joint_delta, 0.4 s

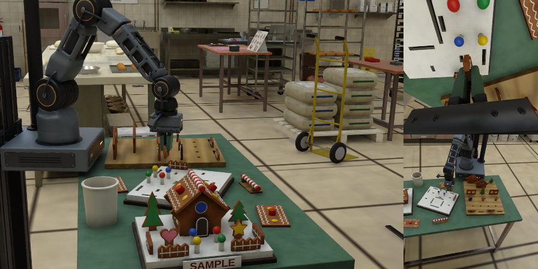R joints 21 23 115 0 41 78, 441 -142 122, 1 0 -100, -99 16 -1, 7. Torso joints 539. Base. Camera 551 -1713 559, 0 97 -25, 100 0 1

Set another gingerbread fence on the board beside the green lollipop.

R640492504493503412498 B500500500
